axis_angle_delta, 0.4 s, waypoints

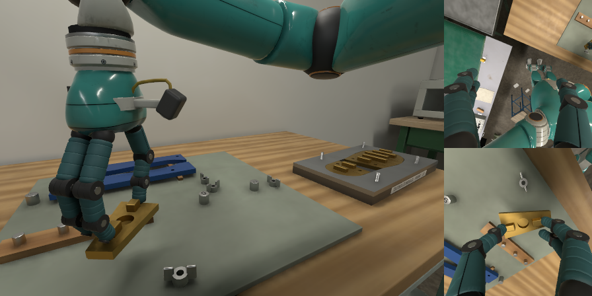R 417 -150 937, 1 0 -100, -52 85 -1, 56, tips 0 -28 149, 12 46 148, -12 43 146. L 327 330 1317, 0 0 -100, 0 -100 0, 126, tips 0 75 145, 12 -74 147, -12 -74 147. Base. Head -46 16. Camera 173 -67 1069, 67 -69 -28, -72 -70 0

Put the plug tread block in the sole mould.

right position: -3.1 -11.8 0.1; rotation: 0.01 0.01 -1.00 30.8; gripper: 4.1; thumb: 0.0 1.3 -0.3; index: 0.0 -1.8 -0.1; middle: 0.0 0.0 0.0
left position: 0.0 0.0 0.0; rotation: 0.98 0.20 -0.02 0.1
base: 0.0 0.0 0.0
